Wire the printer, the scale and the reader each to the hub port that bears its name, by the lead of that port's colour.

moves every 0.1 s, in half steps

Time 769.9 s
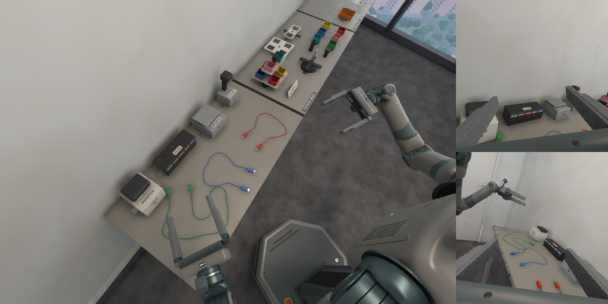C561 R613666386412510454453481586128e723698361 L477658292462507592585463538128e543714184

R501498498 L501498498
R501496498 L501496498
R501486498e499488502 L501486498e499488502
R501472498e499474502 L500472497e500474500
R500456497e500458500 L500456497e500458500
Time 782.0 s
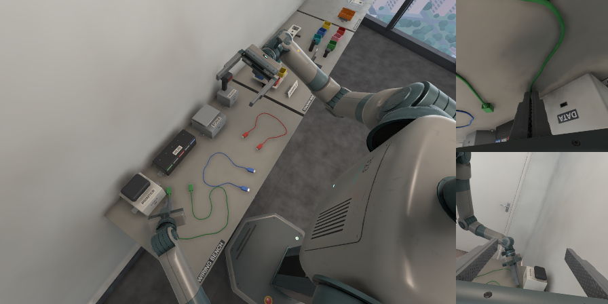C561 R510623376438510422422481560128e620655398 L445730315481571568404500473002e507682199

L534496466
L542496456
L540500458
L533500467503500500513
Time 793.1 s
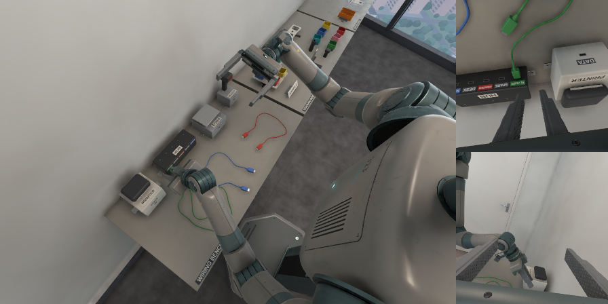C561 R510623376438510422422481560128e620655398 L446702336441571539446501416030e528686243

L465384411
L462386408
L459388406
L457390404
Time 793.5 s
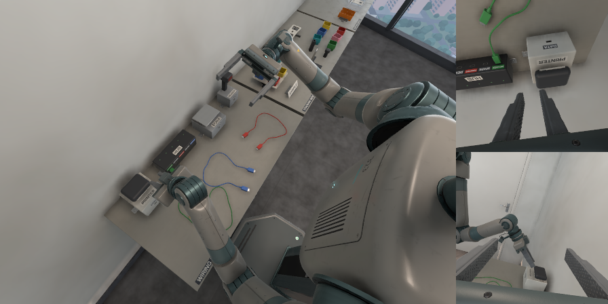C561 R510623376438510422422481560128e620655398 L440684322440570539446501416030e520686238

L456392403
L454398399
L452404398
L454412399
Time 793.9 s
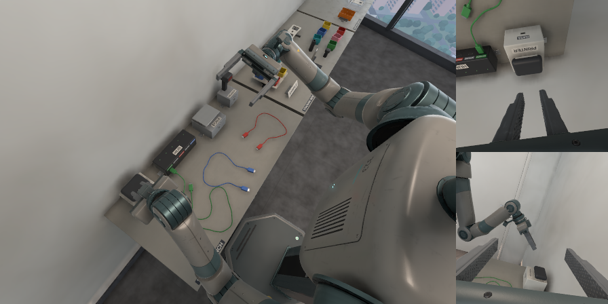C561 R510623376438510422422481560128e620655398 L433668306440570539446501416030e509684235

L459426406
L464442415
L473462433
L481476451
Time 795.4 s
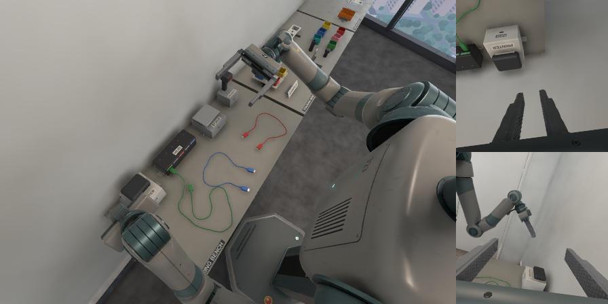C561 R509622375438510422422479559128e620655398 L426658291441571538446500416030e496680229

R484480479505498509500e495480519
R481478476508498512500e495478522
R477476471510498513500e494474526
R474474468511498515500e491468529
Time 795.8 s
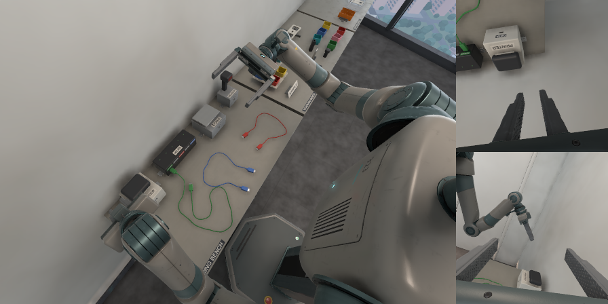C561 R506619372439510422423472557128e619651402 L426658291441571538446500416030e497680229

R474472465511500515500e493464530
R474470463513500516500e494460532
R474472460512500517500e496456533
R475472458513500519500e496450536
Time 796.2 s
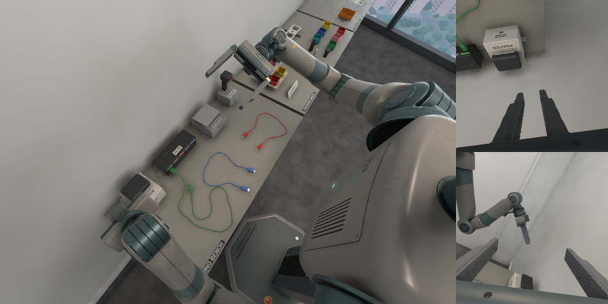C561 R501615366438510422425462555128e619645407 L426658291441571538446500416030e497680229

R475474458513500519500e498446537
R476476457515502520500e500442537
R478480458515504520500e503440537
R481482461512506520500e507438535
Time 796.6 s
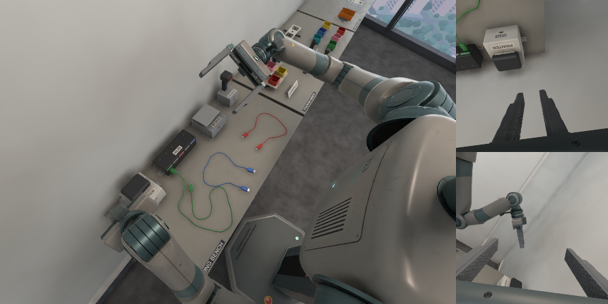C561 R497611360437509423431450551128e619635413 L426658291441571538446500416030e497680229

R481480463507508519500e509436533
R481474466502512517500e508436530
R477466471491516514500e505442525
R472456477478520508500e501454521
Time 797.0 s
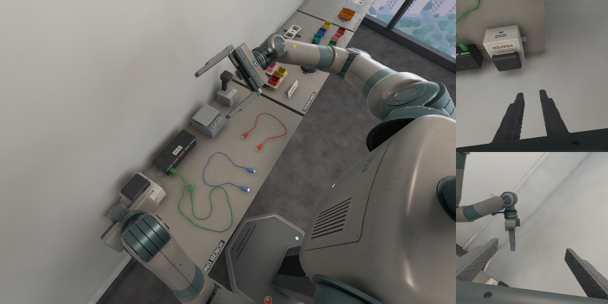C561 R493608355432503427439442554128e621625418 L426658291441571538446500416030e497680229

R464450483463524500500e493470515
R457448495447526492500e484484510
R448454506435528485500e475496505
R441468518425530474500
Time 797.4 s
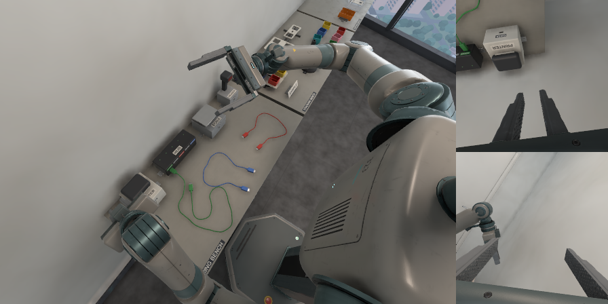C561 R487599353422488439447461575128e619621420 L426658291441571538446500416030e496680229

R435490524421530463500
R434516526419530456500e459522497
R438544521420528449500e454522496
R442576514422526440500e453526494
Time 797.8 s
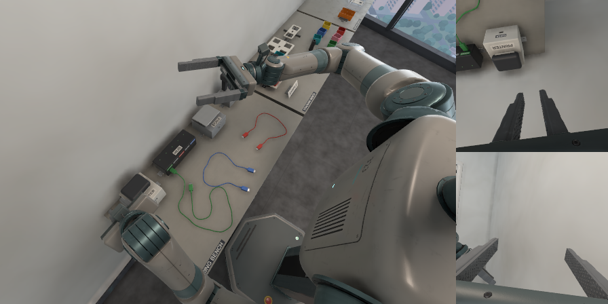C561 R476600358410484460458510590128e613623420 L426658291441571538446500416030e497680229

R452604502426524433500e451524493
R465628486432522425500e447522492
R482646469438518422500e448522490
R500656450443514419500e445522491
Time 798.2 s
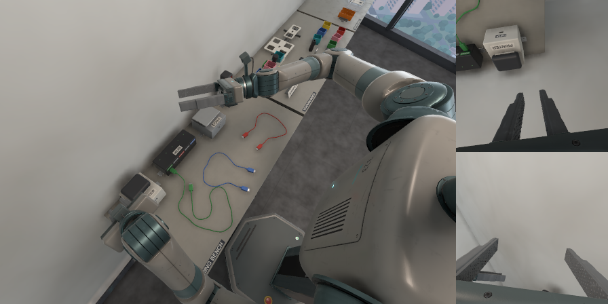C561 R469619357404508474483558580128e605627419 L426658291441571538446500416030e497680229

R518664434448510415500e442522488
R537662421454506412500e441522487
R555656413459502411500e436518486
R571646408468498413500e436514486
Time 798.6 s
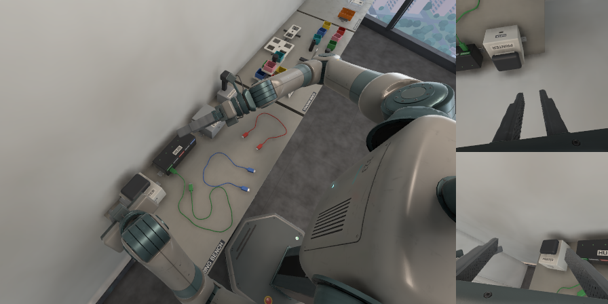C561 R473646346415544471520578560128e596632416 L426658291441571538446500416030e497680229

R584636411478492414500e435510487
R594624419487486416500e431502489
R600610433494480420500e431492492
R606598451503474424500
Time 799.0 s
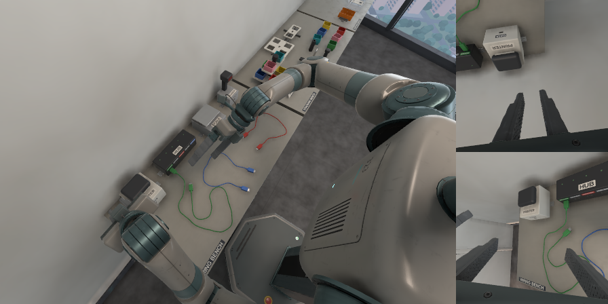C561 R487667333445574461551566554128e586633414 L426658290441571538446500416030e497680229

R610584472511468428500
R612568494515464432500e432460503
R608552517517460436500e434448507
R603536536517458439500e439440511
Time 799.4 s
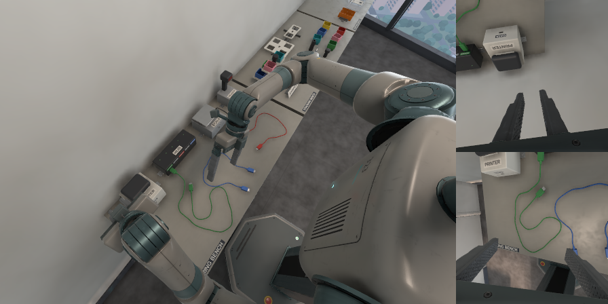C561 R505680330486591460561540569128e576628415 L426658290441571538446500416030e497680229

R595522548516458443500e444438511
R586506556512462448500e448436509
R578492560511464452500e454436508
R568482559507468457500e460438508
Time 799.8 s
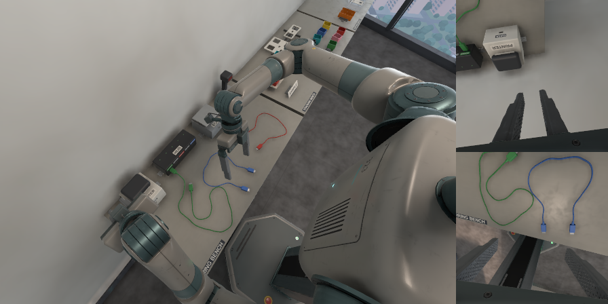C561 R519683339522592468552517584128e568618417 L426658290441571538446500416030e497680229

R560474556505472460500e464440506
R554470550502476463500e471450504
R547464547500478466500e473450504
R541464542499482470500e476458501
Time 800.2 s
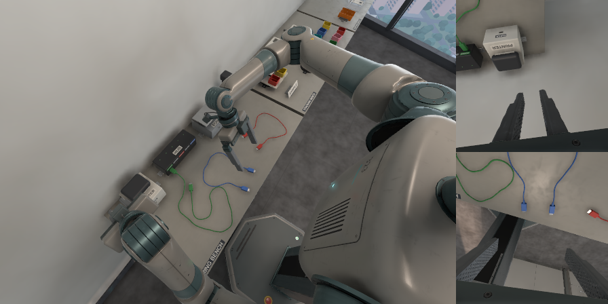C561 R529679348545585475541505591128e563609418 L426658290441571538446500416030e497680229

R535464537499484473500e480462502
R528466532498488477500e482466500
R524468528498490480500e484470500
R519472521498492483500e487476500
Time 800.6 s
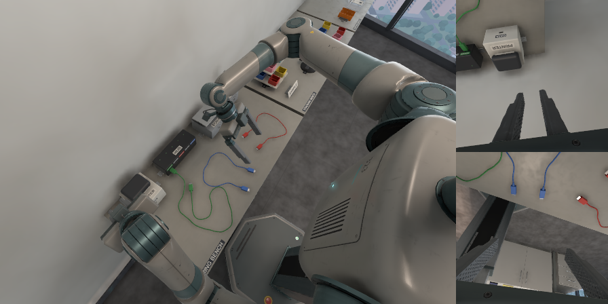C561 R533673354559578478534501594128e561603418 L426658290441571538446500416030e497680229

R514476517497494487500e488480498
R512482510498496490500e493488499
Re493488499
R504494501
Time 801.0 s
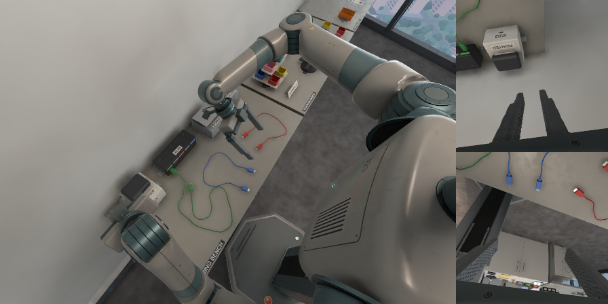C561 R535670356564574478532500595128e560600418 L426658290441571538446500416030e497680229

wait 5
R503498497
hold
hold
hold
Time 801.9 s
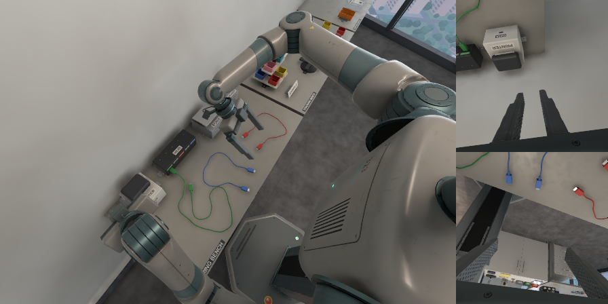C561 R536670356564574478532500595128e560599418 L426658290441571538446500416030e496680229

R503508497500500500460
R503522497500500500460
R503548497500500500460
R501574498500500500460
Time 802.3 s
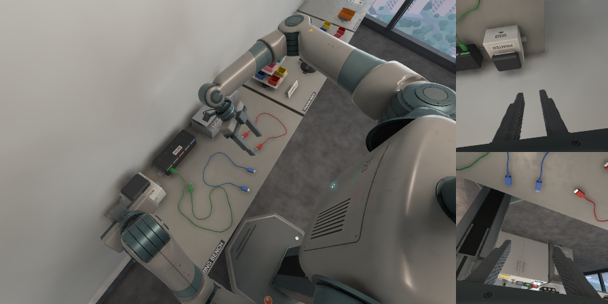C561 R536675356564573478532500595064e559601418 L426658290441571538446500416030e496680229

R504600498500500500460
R503620500502500501480
R504632498e489570473
R504634498e487572468
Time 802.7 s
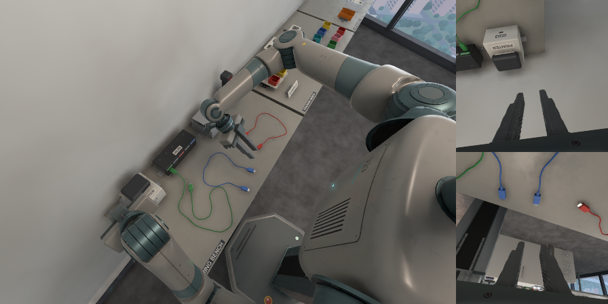C561 R536694356565573478532500595030e559612415 L426658291441571538446500416030e496680229

R504632498e486568467
R501626498
R501610498
R501590498
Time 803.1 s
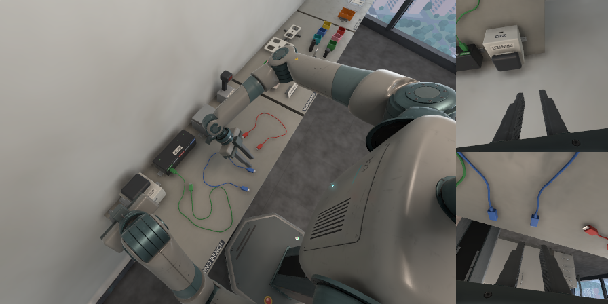C561 R536714356565573478532500595030e557623409 L426658290441571538446500416030e497680229

R503566500
R501544498
R501524498
hold
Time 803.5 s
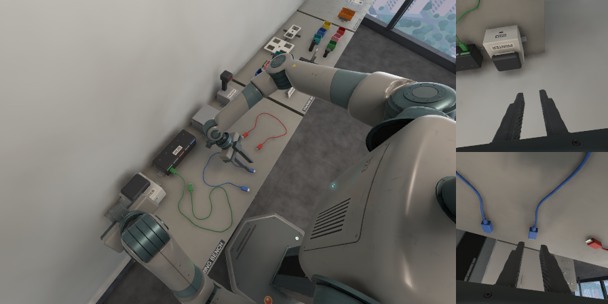C561 R536722356564574478532500595030e556628407 L426658290441571538446500416030e497680229

hold
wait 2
R504506498
R507514495
R511528493
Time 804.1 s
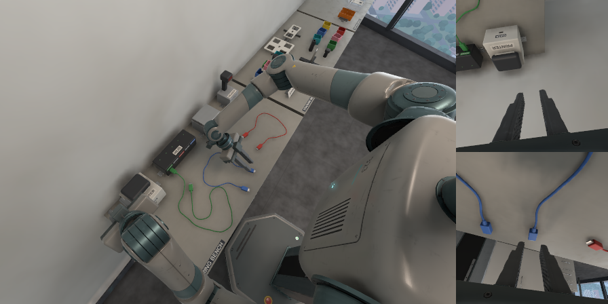C561 R536723356564574478532500595030e557629406 L426658290441571538446500416030e497680229

R514536493500502500500
R514538493
R512534495
R507522495
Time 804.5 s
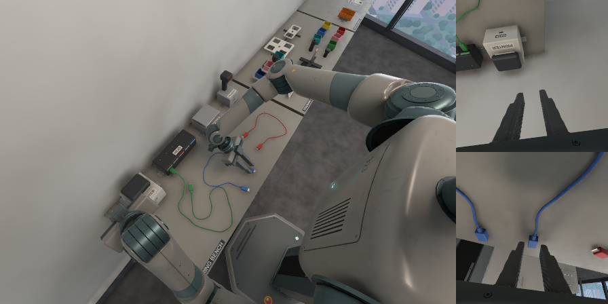C561 R538729355564574478533500594030e557632405 L426658290441571538446500416030e497680229

hold
hold
R501500498
R501500498500500500470e491496498
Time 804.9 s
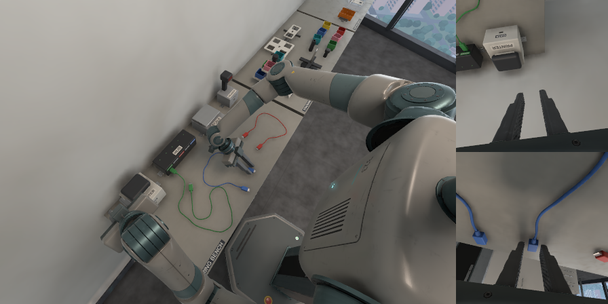C561 R539730354564574478533500594030e557633404 L426658290441571538446500416030e497680229

hold
hold
hold
hold
hold
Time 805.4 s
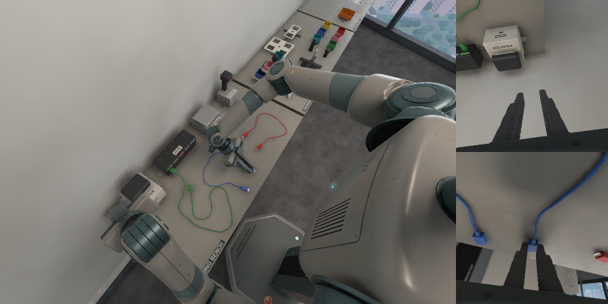C561 R539730354564574478533500594017e557633404 L426658290441571538446500416030e497680229

R501488498
R500478500
R497470500500506500500
R492468504500514500500
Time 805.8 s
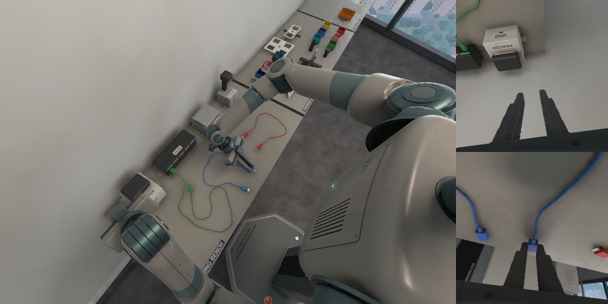C561 R538727354563574477534500594017e557631405 L426658290441571538446500416030e497680229

R485472506500526500500
R481476507500538500500
R477482509500546500500
R473484511500550500500
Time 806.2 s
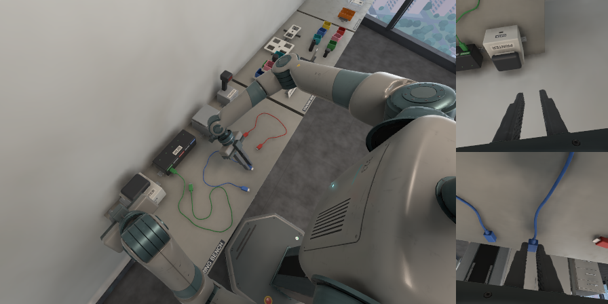C561 R535724356557574464553500585017e562629409 L426658290441571538446500416030e497680229

R470486511500552500500
R467488512500552500500e539492519
R467488512500552500500e537492518
R468490513500552500500e540492518
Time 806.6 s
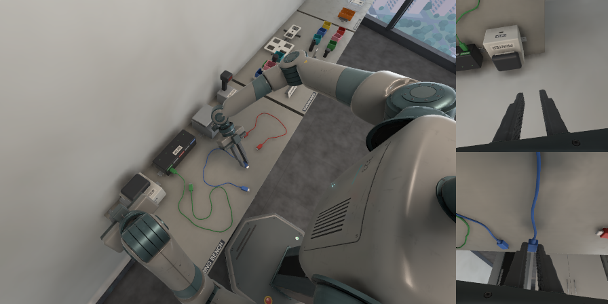C561 R529722358545574449575500566017e568628412 L426658291441571538446500416030e497680229

R467492512499552502500e543496517
R468492513499552502500
R467492512499552502500
R467492512500552500500
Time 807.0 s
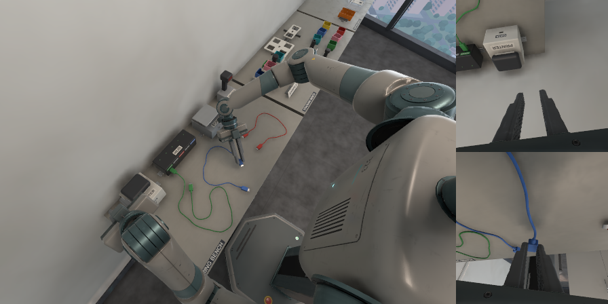C561 R524721360528573438591500541017e576627415 L426658291441571538446500416030e497680229

R467494512500552500500
R467494512500552500500
R467496512500552500500
R466494513500552500500e544494510
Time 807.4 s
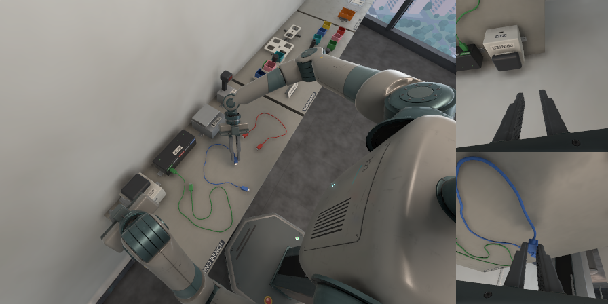C561 R518721362509574433599500513017e584627417 L426658291441571538446500416030e497680229

R467496512500552500500e544494510
R466494513500552500500e545494509
R467496512500552500500e543496507
R464494512499552502500e542494506
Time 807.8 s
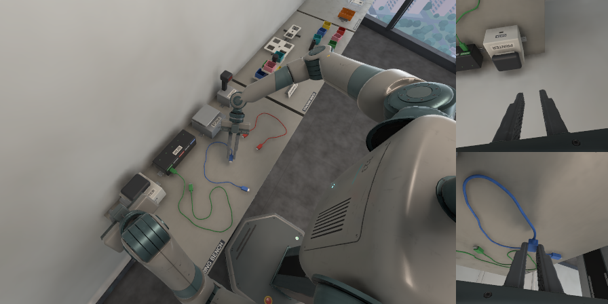C561 R513720365489574433599499484017e592626419 L426658291441571538446500416030e497680229

R467496512499552502500
R467496512500552500500
R467496512502552501500
R466496513502554501500
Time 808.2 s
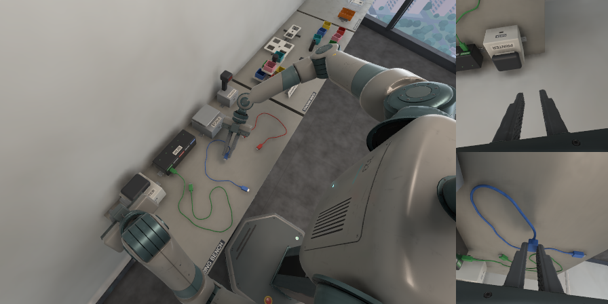C561 R507720367470574439590500455017e598625420 L426658291441571538446500416030e497680229

R467496512500554503500
R467498512500552500500
R466498513500552500500e501482508
R466498513500552500500
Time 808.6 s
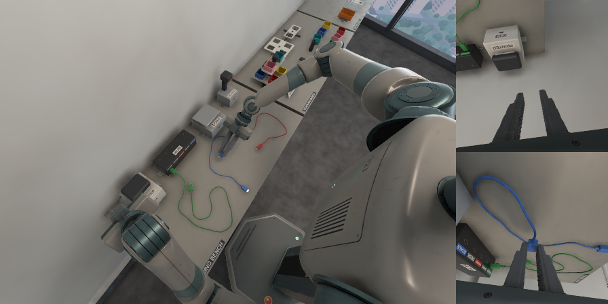C561 R501720369454574451572500431017e601623420 L426658291441571538446500416030e497680229

R468496510499548502500e496490505
R471496507499544502500e512518492
R471496507499544502500e535552477
R470498508500548500500e545578462
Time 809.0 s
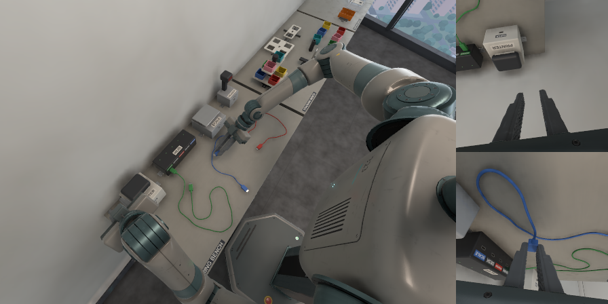C561 R496720371443574464553499415017e603625420 L426658291441571538446500416030e497680229

R468498513502552501500 L503498497
R466498516502554501500
R465498517502554501500
R463500519502554501500
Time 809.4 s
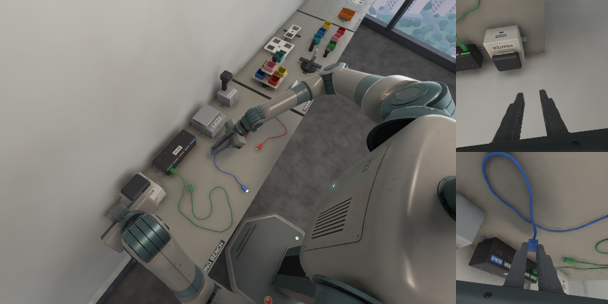C561 R491720373435574482526499404017e610639412 L426658291441571538446500416030e497680229

R465500517502554501500
R467502517502556501500
R467502517502556501500
R467500514502554501500
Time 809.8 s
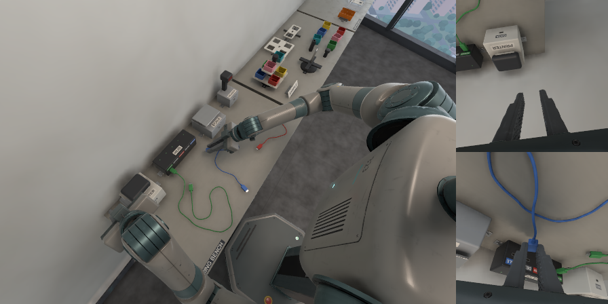C561 R485721376433574502496500400017e610653402 L426658291441571538446500416030e497680229

R474500512502544501500
R484500507502528501500
hold
hold
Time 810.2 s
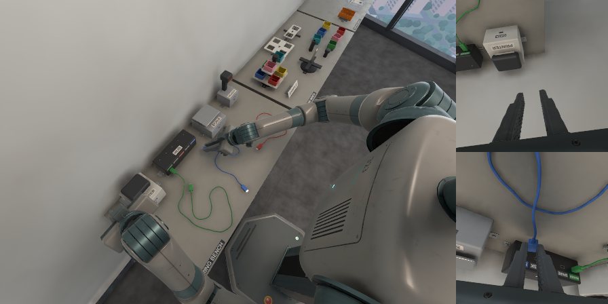C561 R482721378433573514480500402017e608661394 L426658290441571538446500416030e497680229

hold
hold
R490500502500516500500
R479502506500532500500e466538456
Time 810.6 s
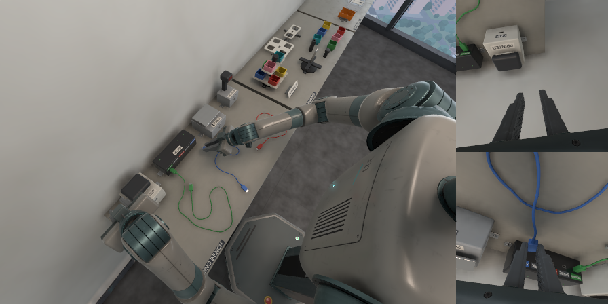C561 R482721378434573516476500403017e607662393 L426658291441571538446500416030e497680229

R473504511500546500500e452554436
R473504511500548500500e447552432
R481504507500536500500
hold
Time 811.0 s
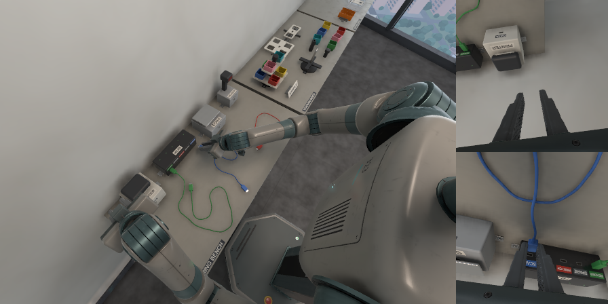C561 R477722380440574531454500411017e600669383 L426658290441571538446500416030e497680229

hold
hold
hold
hold
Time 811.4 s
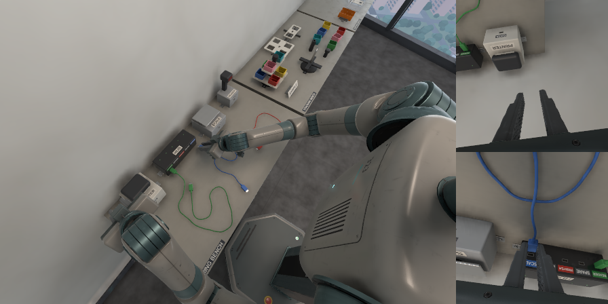C561 R477722380440574532453500412017e599670382 L426658290441571538446500416030e497680229

R496500502500510500500
R492502504500516500500
R492502504500516500500
hold
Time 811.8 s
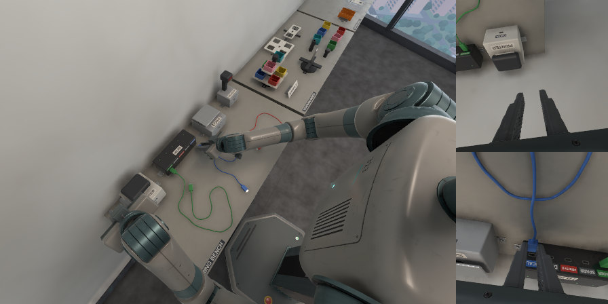C561 R476723380443574536447500415017e597672379 L426658290441571538446500416030e497680229

hold
hold
R493500499500502500500
R484500500500504500500
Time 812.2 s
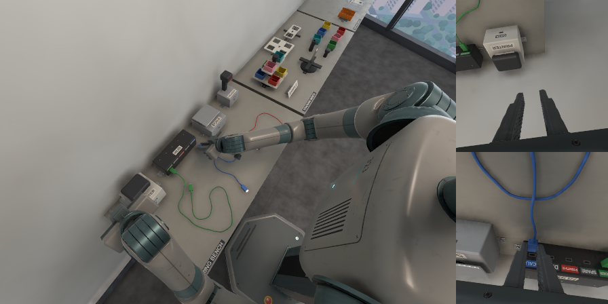C561 R475723381443574537446500416017e596673378 L426658290441571538446500416030e497680229

R479500503
R479498506
R482498509
R485498508
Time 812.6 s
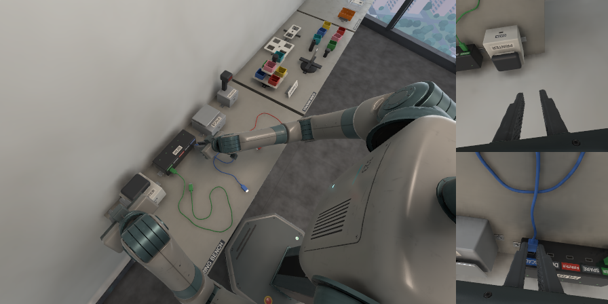C561 R472723382444574537444500417017e593673377 L426658290441571538446500416030e497680229

R488498508
R488498508
R484498510502500501500
R481498513503500503500
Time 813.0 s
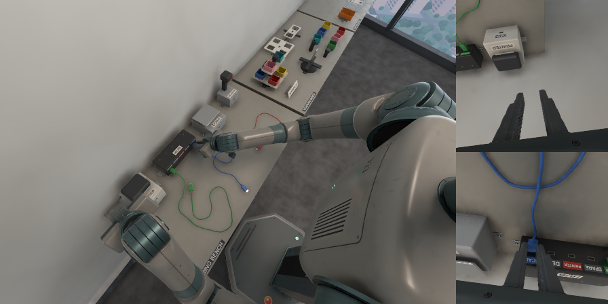C561 R470723383444574537445500417017e591672377 L426658290441571538446500416030e497680229

R477498515503500505500
R473500519
R475500518503500505500
hold
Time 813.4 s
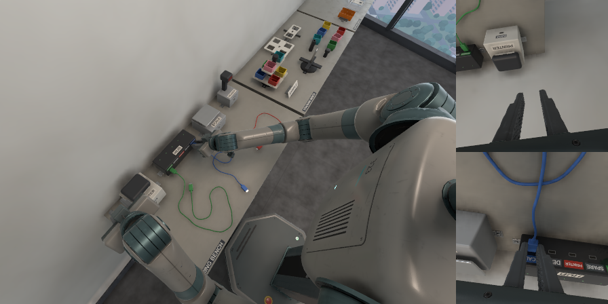C561 R469723384443573538445500417017e589672377 L426658290441571538446500416030e497680229

hold
R484498513503500505500
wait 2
R488498508502500504500
R495498503500500503500
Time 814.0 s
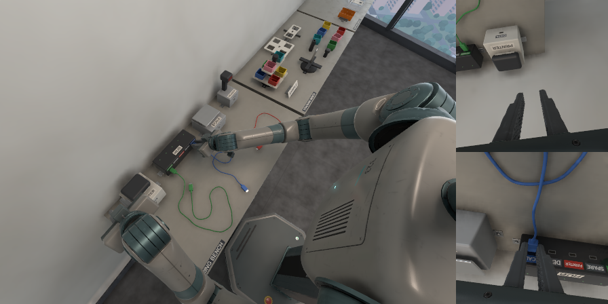C561 R469723384443573538445500417017e589672377 L426658290441571538446500416030e497680229

R500498500
R504498498500500500500e503498505
R505498497e501496506
hold
